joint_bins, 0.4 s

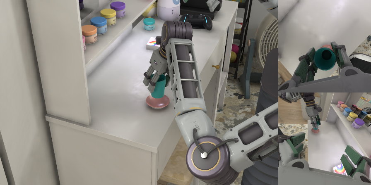R joints 15 45 12 119 -85 89 -33, 517 -272 1040, 33 75 -56, 91 -41 -1, 112. L joints 47 29 -51 112 -133 94 27, 559 33 876, 32 -22 -92, -56 -83 0, 50. Torso joints 266. Camera 212 1074 1606, 30 -76 -58, -93 -36 -1

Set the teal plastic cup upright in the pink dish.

128 128 128 128 128 128 128 255 126 129 126 128 126 125 128 86 128
